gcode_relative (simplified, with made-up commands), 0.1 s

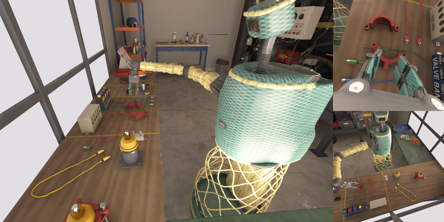R 583 -665 118, 19 48 -86, 93 -37 0, 44. Base. Camera 700 552 651, -27 -82 -51, -95 31 1

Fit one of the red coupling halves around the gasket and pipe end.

G91 G1 X-1.0 Y-5.9 Z-5.3 A0.2 B0.1 C0.1 S43.9
